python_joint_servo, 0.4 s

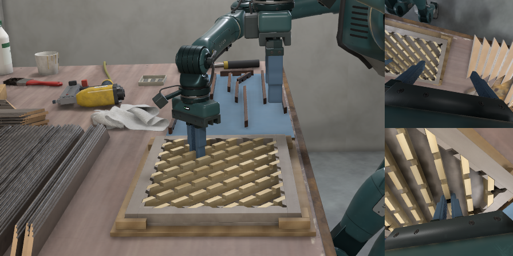R joints 82 -3 -97 65 -95 80 24, 479 76 30, 0 0 -100, 70 -71 0, 11. L joints 2 96 21 115 105 -108 27, 328 420 266, 0 -1 -100, 1 100 -1, 110. Torso joints 367. Base. Camera 379 1418 516, 8 -95 -30, -100 -7 -4
right.servo_j([1.423, -0.052, -1.701, 1.135, -1.652, 1.397, 0.424])
right.gripper.move(0.011)
left.servo_j([0.031, 1.667, 0.364, 1.999, 1.839, -1.878, 0.480])
left.gripper.move(0.110)
torso.move(0.367)
base.move(0.000, 0.000, 0.000)

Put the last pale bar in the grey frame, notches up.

right.servo_j([1.423, -0.046, -1.702, 1.146, -1.658, 1.390, 0.431])
right.gripper.move(0.026)
